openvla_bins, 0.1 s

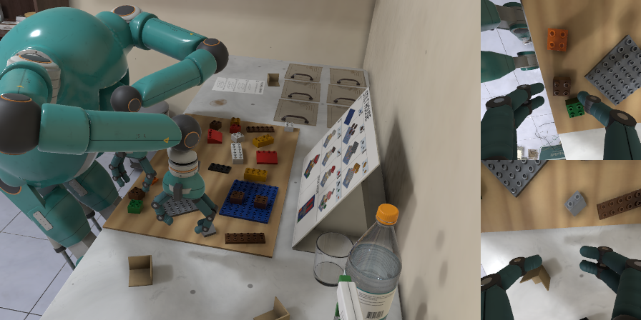R -124 146 1009, -5 85 52, 98 15 -16, 52, tips 0 -35 133, 12 34 134, -12 34 134. L -277 60 1187, -4 85 52, 90 26 -35, 51, tips 0 35 146, 12 -33 146, -12 -33 146. Base. Camera 739, 4 -85 -52

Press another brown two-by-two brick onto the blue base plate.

128 128 128 128 128 128 106 128 128 128 128 128 128 128 128 128 128 134 133 128 127 128 70 128 123 128 128 133 128 128 132 128 128 128 128
